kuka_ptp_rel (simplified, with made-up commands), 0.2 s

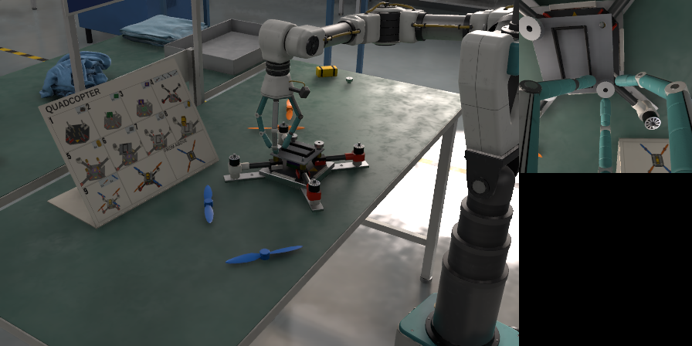R joints 88 -7 -85 90 83 -96 29, 483 239 87, 0 0 -100, 39 92 0, 31, tips 0 -22 199, 19 11 199, -18 11 199. Torso joints 299. Base. Camera -512 1300 817, 62 -62 -49, -71 -71 0

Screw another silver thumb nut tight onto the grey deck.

GRIP(22.6)
SET_thumb({thumb_x 0.0, thumb_y 3.2, thumb_z -0.2})
SET_index({index_x -3.4, index_y -1.8, index_z 0.0})
SET_middle({middle_x 3.4, middle_y -1.5, middle_z 0.0})
